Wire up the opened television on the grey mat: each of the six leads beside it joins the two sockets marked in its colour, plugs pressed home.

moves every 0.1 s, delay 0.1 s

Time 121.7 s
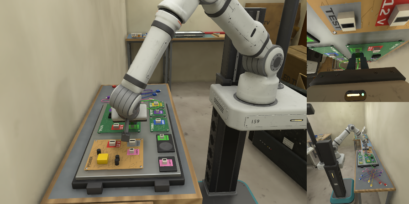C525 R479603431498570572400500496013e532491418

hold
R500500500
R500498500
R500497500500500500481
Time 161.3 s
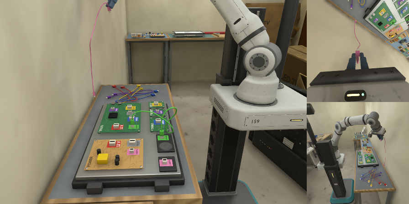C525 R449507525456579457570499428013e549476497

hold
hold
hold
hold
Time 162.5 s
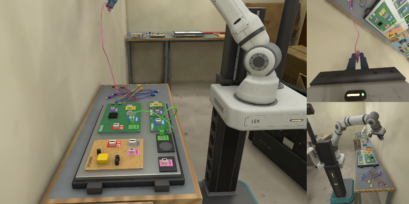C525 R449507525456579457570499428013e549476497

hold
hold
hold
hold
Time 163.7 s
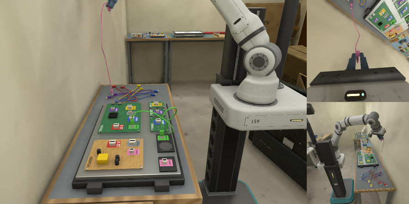C525 R449507525456579457570499428013e549476497

hold
hold
hold
hold
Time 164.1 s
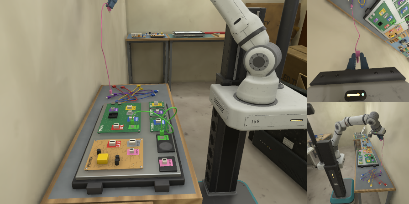C525 R449507525456579457570499428013e549476497

hold
hold
hold
hold
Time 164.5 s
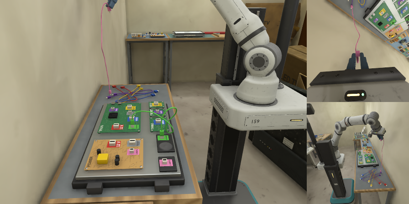C525 R449507525456579457570499428013e549476497

hold
hold
hold
hold
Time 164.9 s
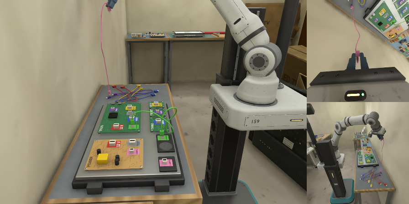C525 R449507525456579457570499428013e549476497

hold
hold
hold
hold
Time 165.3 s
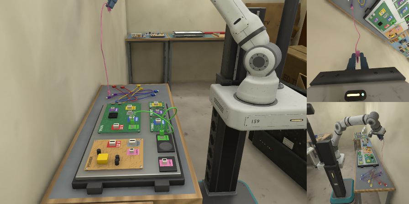C525 R449507525456579457570499428013e549476497

hold
hold
hold
hold
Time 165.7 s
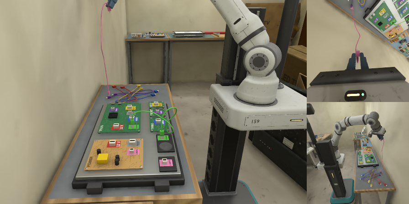C525 R449507525456579457570499428013e549476497

hold
hold
hold
hold
hold
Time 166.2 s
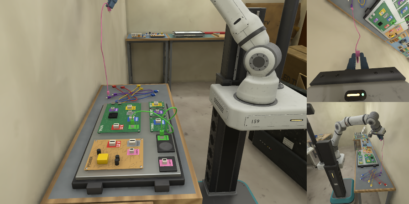C525 R449507525456579457570499428013e549476497

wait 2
R502496495500499500500
R504492489
R508486479501497500500
R512482470502494499500
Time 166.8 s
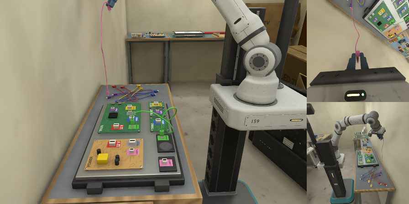C525 R450505523457579456570499429013e550474495

R514480460504487497500
R514481454506481495500
R512487452507475495500
R511493452509471495500
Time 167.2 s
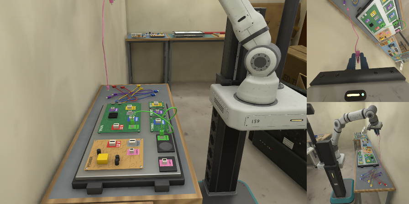C525 R455497506468583454582500442013e552470488

R508499454510468496500
R506502456510466497500
R505505458510466498500
R505506460510465500500
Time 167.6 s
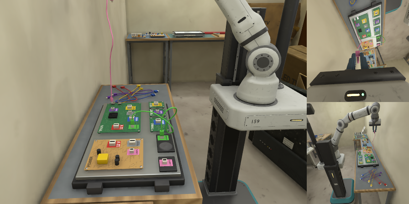C525 R459496486494591459599501486013e545472480

R505507462509464501500
R505508464508464502500
R504511465506464503500
R505513467504464503500
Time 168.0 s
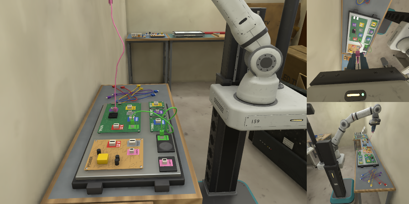C525 R461499470511596474592500539013e541473470

R505517468503464503500
R504521469501464502500
R504525469500464501500
R504527470500464500500
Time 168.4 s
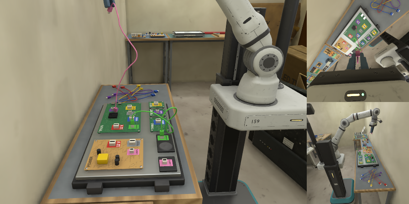C525 R463507455518597487558500581013e543471460

R504528471499464498500
R505529471499464497500
R504531472499465495500
R505531472500465493500
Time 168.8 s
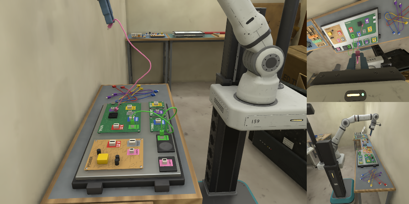C525 R465519443525597498507500600013e542471453

R505531472501465492500
R506530472503466492500
R507530472505466491500
R508530472506466491500
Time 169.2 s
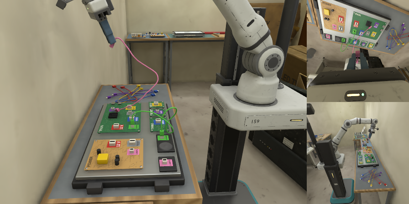C525 R467533430532593516456500590013e538475443

R509531471508467491500
R510531470509468492500
R511532470510469493500
R512534470511470494500
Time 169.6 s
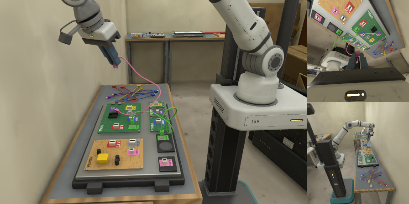C525 R471546418530585543418500557013e537481430

R513536469511472496500
R514539469511474497500
R514542472510477499500
R513545475508481500500
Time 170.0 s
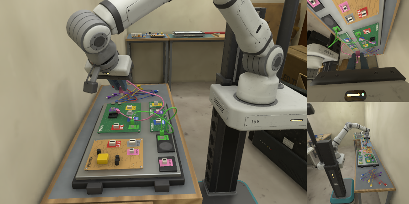C525 R477562404512574566401501517013e540485415

R513547478504489500500
R512547482502495500500
R507540489
R503532494
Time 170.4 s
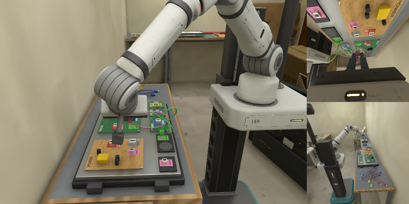C525 R482583394498568573400500498013e541493404

R501522497
R500514499
R500506499
R500502500
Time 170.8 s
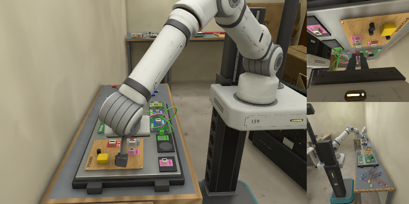C525 R483593392498568573400500498013e539499401

R500501500
hold
hold
hold
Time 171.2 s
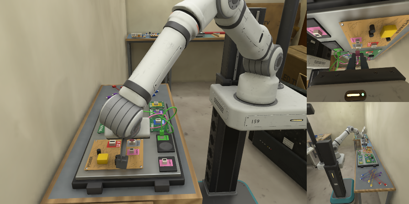C525 R483594392498568573400500498013e539500400

R500502500
R500506499
R499509498500500499500
R499509498
R499508499
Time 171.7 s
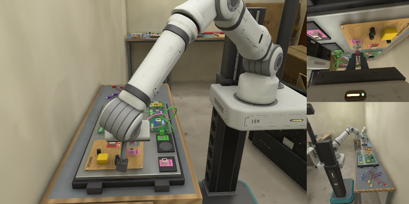C525 R483597392499568573400501498013e538501400

R500507499
R500507500
R500507501
R500507502
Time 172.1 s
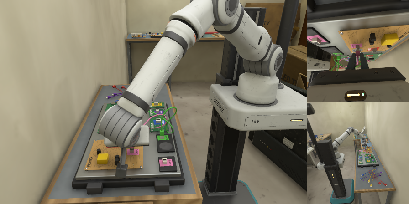C525 R483600391499568573400501498013e537504399

R500508503
R500510503
R500511503
hold
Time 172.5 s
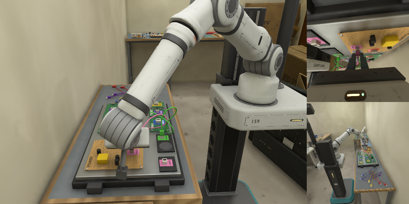C525 R482601391499568573400500498013e537505398

hold
R500509502
R500510501
hold
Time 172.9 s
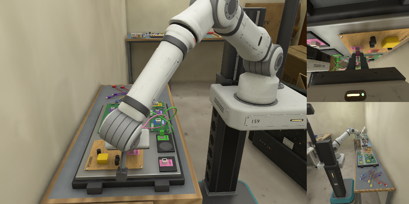C525 R482602391499568574400500498013e536505398

hold
hold
R500510501
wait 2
R500510501503500499500
R500510501505500499500
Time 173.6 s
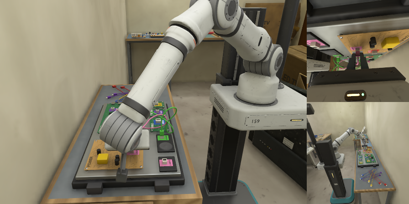C525 R482602391498567574400500498013e536506398

R500510501495500499500
R500510501485500499500
R500509501490500496500
R500508501502500495500
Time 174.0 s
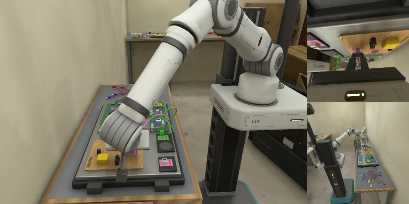C525 R482603391499570571400500498013e536504399

R500508501504500501500
R500508501500499507500
R500508502498499504500
R500508502499500497500
